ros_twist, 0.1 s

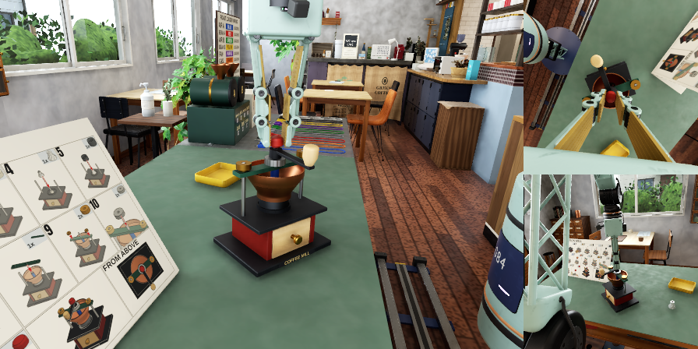R 592 40 234, 0 0 -100, 94 35 0, 25. Camera 503 674 380, 17 -93 -34, -98 -19 2

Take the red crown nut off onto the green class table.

twist: {linear: {x: 0.000, y: 0.000, z: 0.000}, angular: {x: -0.01, y: 0.01, z: 1.51}}
gripper: {position: 0.000}
